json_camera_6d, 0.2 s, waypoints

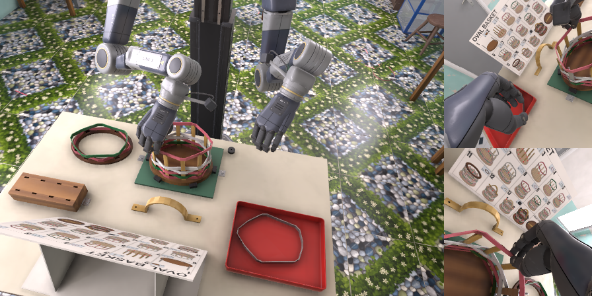R -186 2 847, -29 58 76, -37 66 -65, 0, tips 15 40 124, 22 52 125, 4 53 125, -13 48 121, -27 50 109. L 109 -23 800, -8 63 77, 64 -56 52, 18, tips 15 -31 124, 21 -63 125, 4 -63 125, -13 -64 122, -28 -65 110. Base. Camera 813, 7 -63 -77
{"right": {"position": [-0.186, 0.002, 0.847], "rotation": [0.882, 0.471, -0.022, -0.370, 0.662, -0.652], "gripper": 0.000, "thumb": [0.015, 0.040, 0.124], "index": [0.022, 0.052, 0.125], "middle": [0.004, 0.053, 0.125], "ring": [-0.013, 0.048, 0.121], "little": [-0.027, 0.050, 0.109]}, "left": {"position": [0.109, -0.023, 0.800], "rotation": [-0.763, -0.535, 0.362, 0.642, -0.562, 0.521], "gripper": 0.018, "thumb": [0.015, -0.031, 0.124], "index": [0.021, -0.063, 0.125], "middle": [0.004, -0.063, 0.125], "ring": [-0.013, -0.064, 0.122], "little": [-0.028, -0.065, 0.110]}, "base": [0.000, 0.000, 0.000]}

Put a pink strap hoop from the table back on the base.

{"right": {"position": [-0.186, 0.002, 0.847], "rotation": [0.882, 0.471, -0.022, -0.370, 0.662, -0.652], "gripper": 0.000, "thumb": [0.016, 0.054, 0.119], "index": [0.020, 0.042, 0.120], "middle": [0.005, 0.047, 0.122], "ring": [-0.013, 0.048, 0.121], "little": [-0.027, 0.050, 0.109]}, "left": {"position": [0.109, -0.023, 0.800], "rotation": [-0.763, -0.535, 0.362, 0.642, -0.562, 0.521], "gripper": 0.017, "thumb": [0.015, -0.030, 0.124], "index": [0.021, -0.063, 0.125], "middle": [0.004, -0.063, 0.125], "ring": [-0.013, -0.064, 0.121], "little": [-0.028, -0.065, 0.110]}, "base": [0.000, 0.000, 0.000]}
